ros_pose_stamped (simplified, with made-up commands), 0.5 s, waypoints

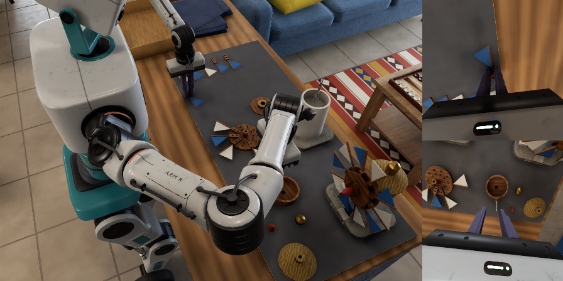R 410 -301 980, 0 0 -100, 0 -100 0, 38. L 350 208 846, 0 0 -100, -100 0 0, 11. Base. Camera 78 -693 1770, 23 56 -79, 92 -38 -1
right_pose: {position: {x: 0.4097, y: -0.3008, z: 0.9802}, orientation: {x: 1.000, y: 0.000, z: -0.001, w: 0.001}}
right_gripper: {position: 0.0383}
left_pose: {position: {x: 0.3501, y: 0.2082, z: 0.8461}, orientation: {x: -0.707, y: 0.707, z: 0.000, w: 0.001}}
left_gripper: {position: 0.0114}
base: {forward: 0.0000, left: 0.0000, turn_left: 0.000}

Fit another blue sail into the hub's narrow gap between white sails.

right_pose: {position: {x: 0.4099, y: -0.3010, z: 0.9802}, orientation: {x: 1.000, y: 0.000, z: 0.005, w: 0.000}}
left_pose: {position: {x: 0.3542, y: 0.1953, z: 0.8639}, orientation: {x: -0.707, y: 0.708, z: 0.000, w: 0.001}}
left_gripper: {position: 0.0002}
base: {forward: -0.0005, left: 0.0000, turn_left: 0.000}
